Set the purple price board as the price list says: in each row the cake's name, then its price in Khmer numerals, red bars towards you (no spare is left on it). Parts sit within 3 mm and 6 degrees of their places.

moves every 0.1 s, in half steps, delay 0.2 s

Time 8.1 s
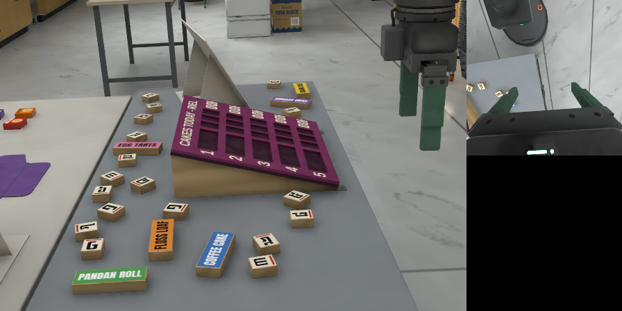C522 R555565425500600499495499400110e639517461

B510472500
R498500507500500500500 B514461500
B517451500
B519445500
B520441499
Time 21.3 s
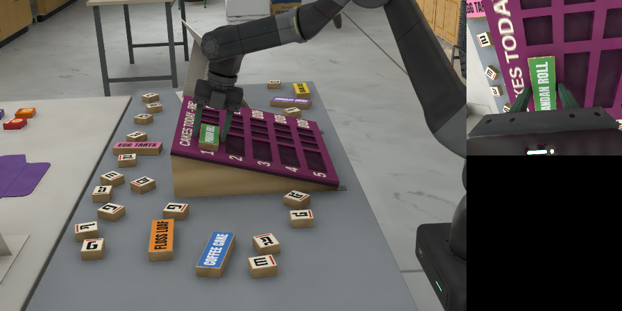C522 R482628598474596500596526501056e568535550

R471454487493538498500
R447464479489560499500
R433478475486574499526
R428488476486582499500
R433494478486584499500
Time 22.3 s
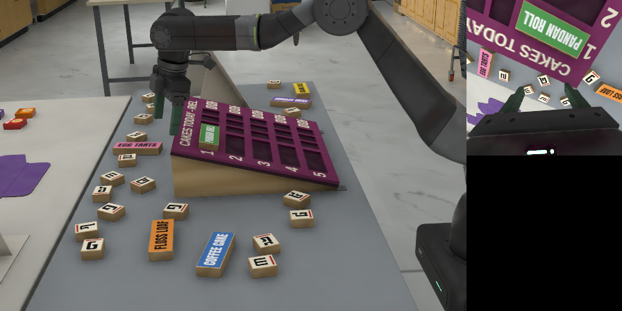C522 R456617589480598507541515410082e552546546

R450538487489586506500
R458552490491584505500
R465564492492582506500
R477574498492576506500
R489574499494562508500
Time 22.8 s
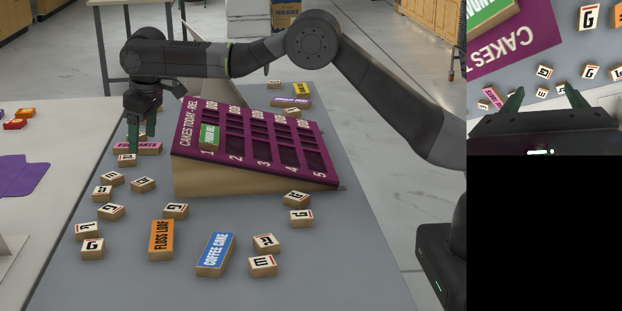C522 R442628586484598512464506407082e539561545

R496558501497538505500
R500536500500516503500
R502516499
R502504499500500500500
hold
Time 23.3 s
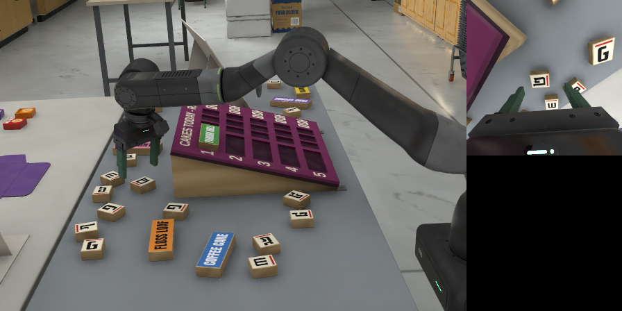C522 R439643586486598515431501428082e533569544

hold
R500514500
R497530500498500501500
R497538500
R500534500
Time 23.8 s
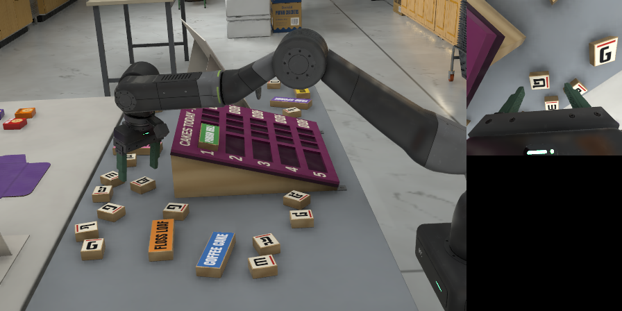C522 R439646586486598514431501428082e533570545

R502526499501500502500
R502514499
hold
R502500499
R502498499500500500460
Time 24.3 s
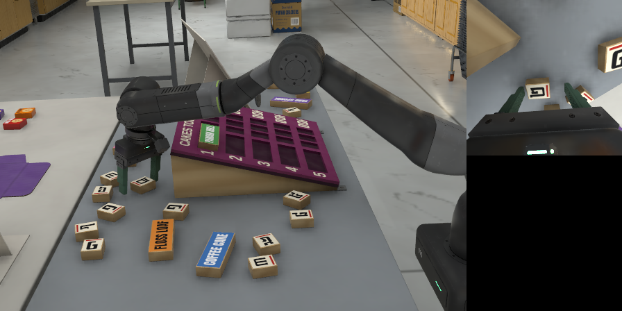C522 R439653586485598514431500428082e531573545

R502498499500500500460
R502498499500500500460
hold
R502498499500500500471
hold
hold
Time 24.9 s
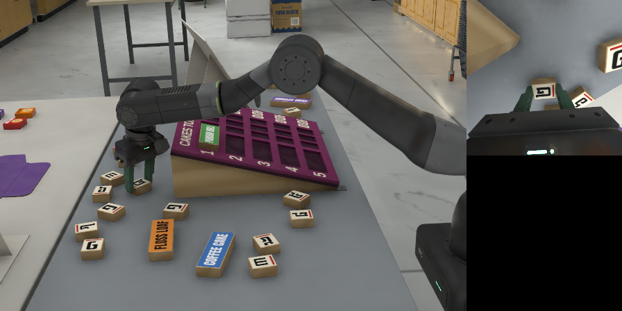C522 R438653586485598514431500428045e531573545

hold
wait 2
R503482497500498500500
R503460497500494500500
R505428496502474499500
R507404496502452496500
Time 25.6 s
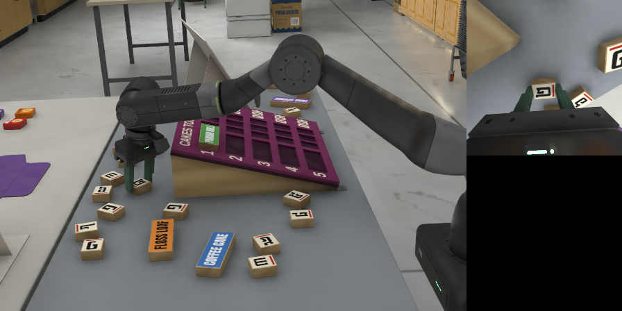C522 R438652586485598514431500427045e531572545

R513390500502434496500
R521394506499422496500
R534406519500418497500
R545424530503418500500
R554446541504418502500
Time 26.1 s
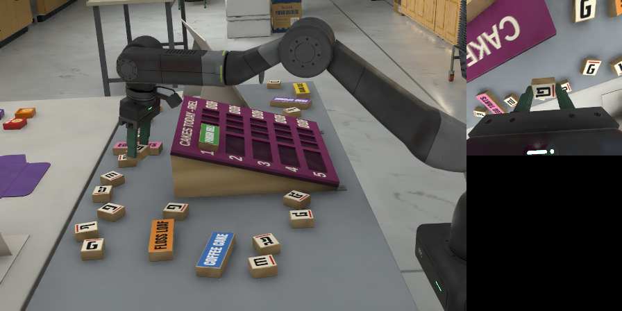C522 R441628586482598507472502404045e537564546

R559464547505418503500
R562478553505418506500
R564486553505420506500
R564492553506422508500
R566494555506422511500
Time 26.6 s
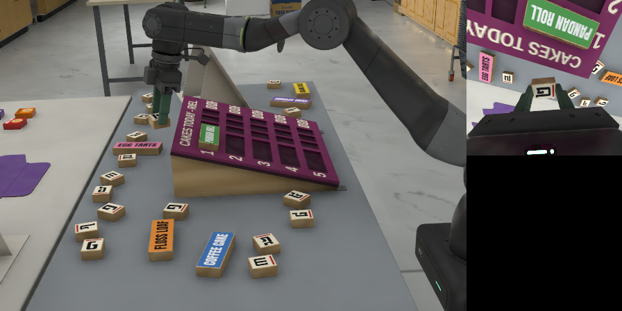C522 R455615598479598496546506411045e548553554

R568492558507422512500
R571494561509424514500
R576500564507428515500
R577510566507434515500
R555520548506452511500
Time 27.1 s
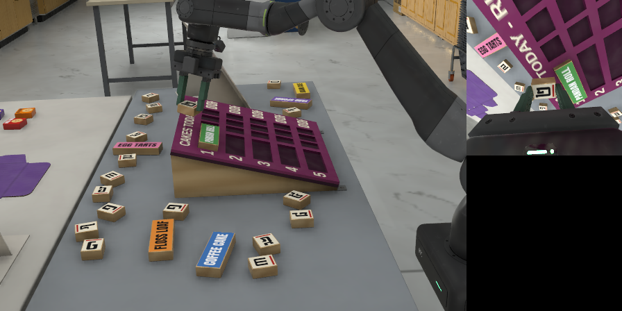C522 R472613614476596485592517464045e558547564

R528528521505472506500
R505530503503488503500
R499522496
R499510496
hold
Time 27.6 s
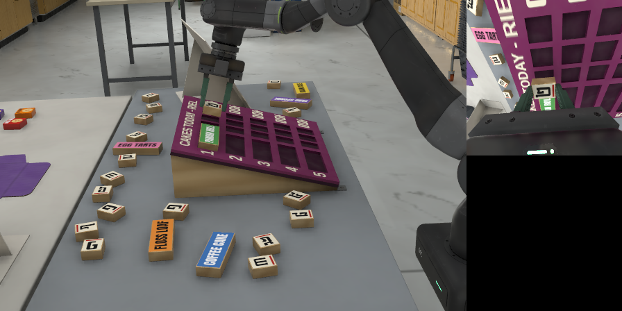C522 R483619624474594479597526500045e563547571

hold
hold
R502498499500498500500
hold
R502498499500500500500
hold
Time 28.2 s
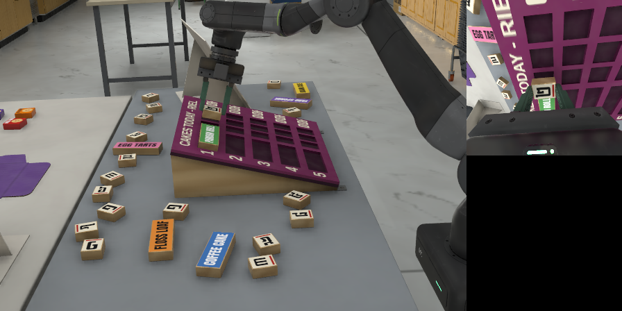C522 R483621624475594479597526501045e562547571

hold
R500508497
R499518498
R497522500
R496520498
R497516497
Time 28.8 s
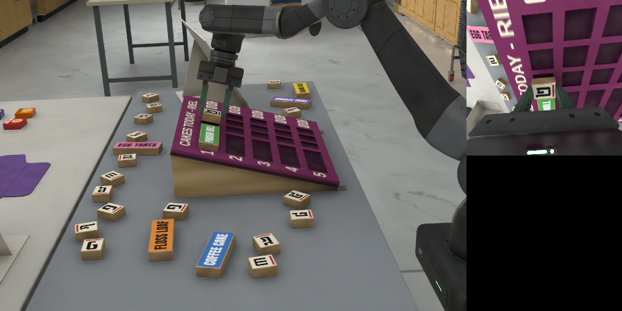C522 R482624624475594479597526501045e562548571

R499512498
R499508498
R500504497
hold
R502498499
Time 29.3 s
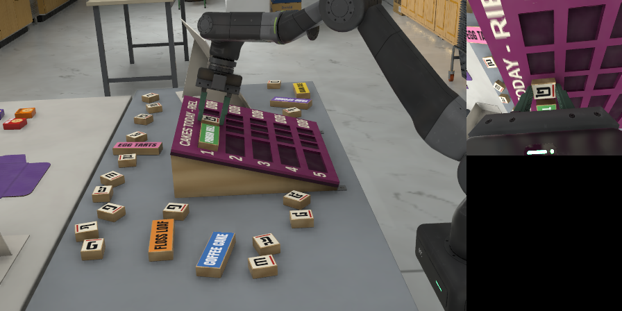C522 R481628624475594479597526501045e560550572

hold
hold
R503498497500500500511
hold
R502498499
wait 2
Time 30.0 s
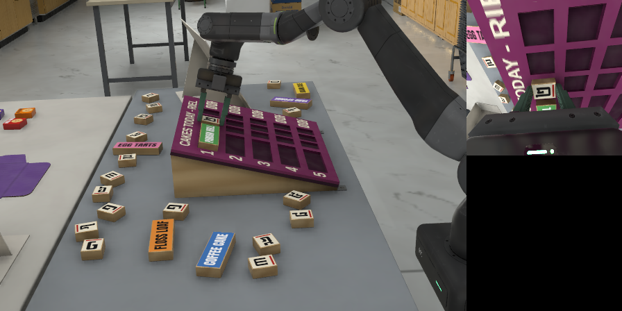C522 R481628624475594479597526501055e560550572

hold
R507484502
R513468503
R524458488502500499500
R535460466503500497500
R545476432503500495500
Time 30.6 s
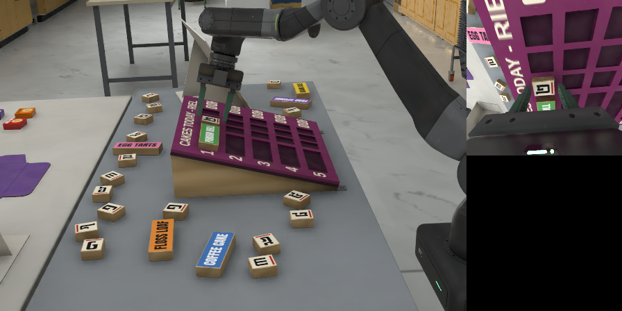C522 R483624624475595479597526501056e561549572

R555496406505500493510
R559510392506500492500
R560514391508500491500
R559518392507500489500
R558518391507500489500
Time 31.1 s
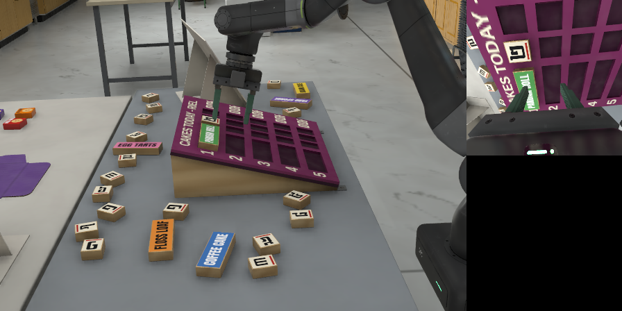C522 R496622603480597484598521502066e573534558

R558518391508500488500
R558518391508500488500
R558518391508500488500
R559518392508500488500
R557518393508500491500
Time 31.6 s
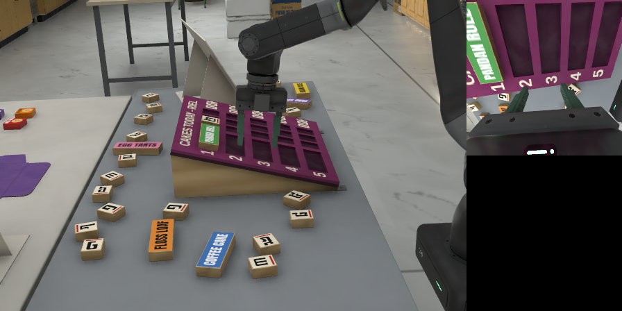C522 R511627574490599491599511503066e586524541

R557520393506502492500
R557526393505502491500
R552532400505500491500
R540540423
R526542450502500496500
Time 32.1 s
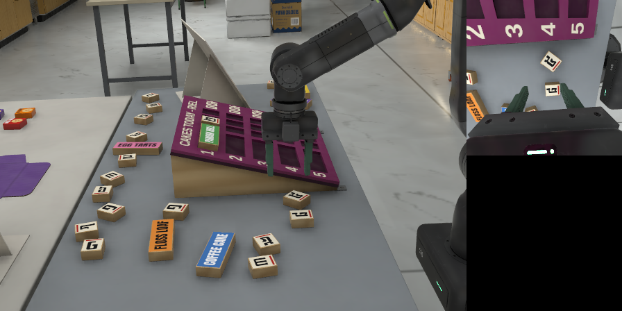C522 R527634546498600499600502502066e598519529

R514536476
R504526492
R502514499
hold
R500500500
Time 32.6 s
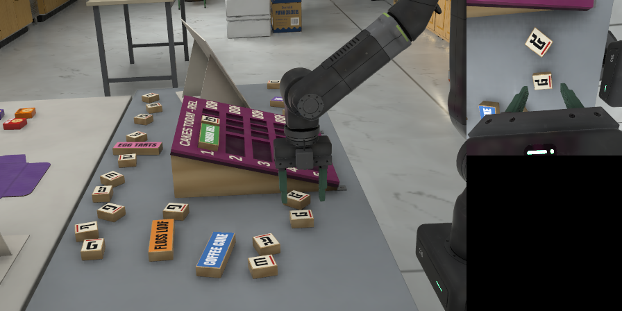C522 R532643537501600500600499502066e597520525

hold
hold
hold
R501500502
R500500503
hold
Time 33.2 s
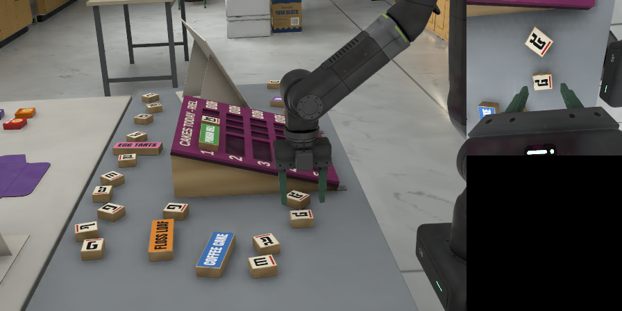C522 R532643537501600500600499502066e596520525

hold
hold
R498516501
R496534501500500503500
R497542500
R500536500
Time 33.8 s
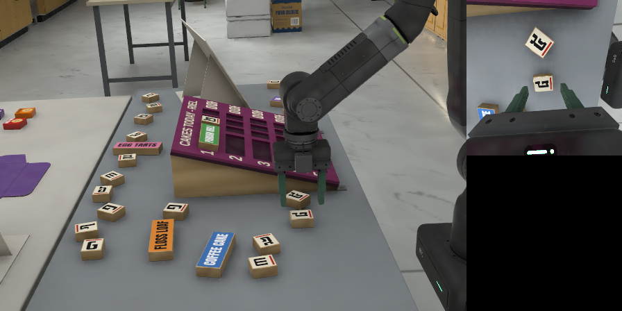C522 R531646537501600500600499502066e595520525

R503526500
R500516500
hold
hold
hold
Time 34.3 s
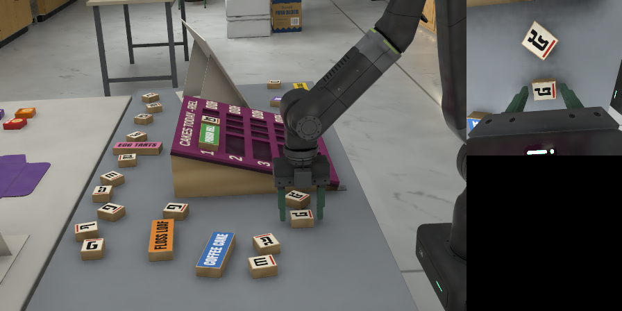C522 R531653537500600500600500502066e588523525

R503498500500500500468
hold
hold
R500500500
hold
hold
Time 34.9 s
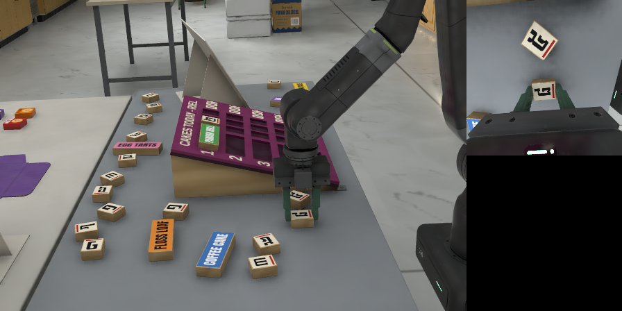C522 R531653537500600500600500502045e588523525

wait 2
R500484500
R500462503
R497432513500500503500
R490410526
R478408552501500504500
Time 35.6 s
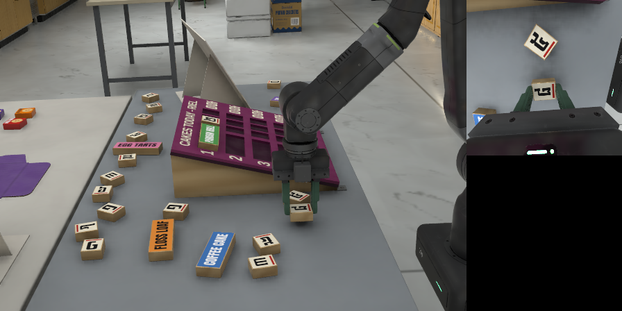C522 R530648538499600500600501502045e591522525

R466422575499500506500
R457444595501500507500
R454462608501500507500
R452474612501500507500
R451478613502500509500
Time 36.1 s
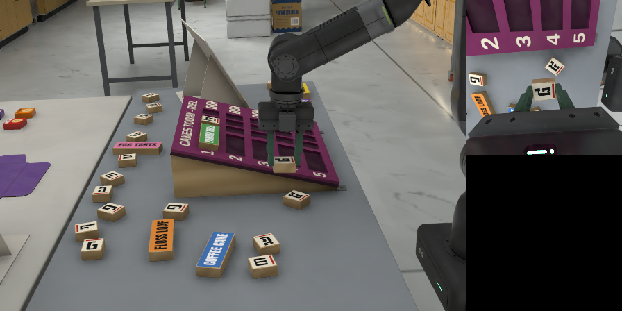C522 R522628556494600499600506502045e600519529

R451480613502500509500
R449480612500502510500
R449480612500502510500
R452478612502500512500
R452478612502500509500
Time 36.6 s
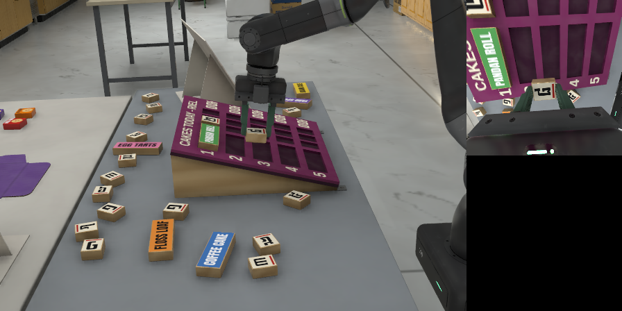C522 R508622586487599499599513502045e588524540

R452478612502500509500
R451480610502500509500
R451480610500502510500
R451486610501502507500
R451494605501500507500
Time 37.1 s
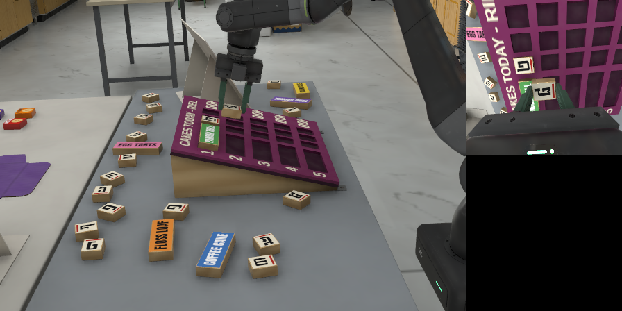C522 R493616619478598499598522502045e572535559

R460510577
R471524547501500504500
R484526518
R493522504
R497510497
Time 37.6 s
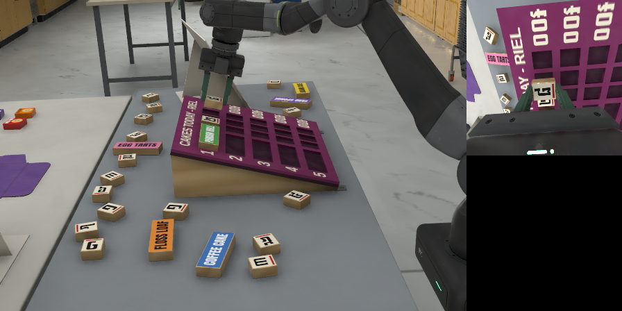C522 R483619638475597499597525502045e563547571

hold
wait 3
R502498496
R503496495
hold
hold
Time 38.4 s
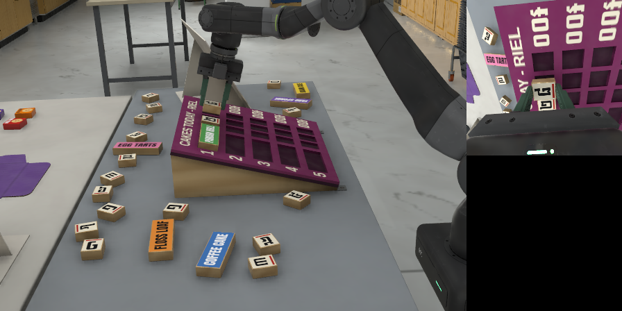C522 R482622637474597499597526502045e561549572

hold
R500508500
R500518500501502502500
R497522500
R496516498
R497514497
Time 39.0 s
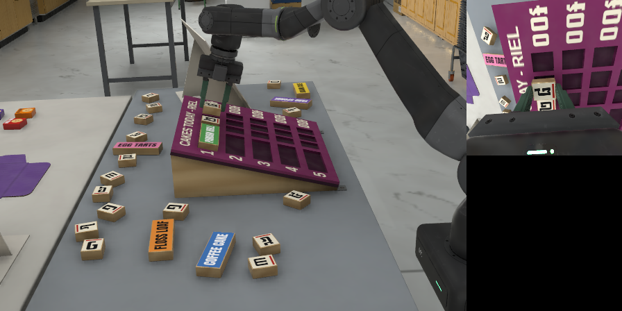C522 R482624637474597500597526501045e561549572

R499512498
R499510498
R499506498
hold
hold
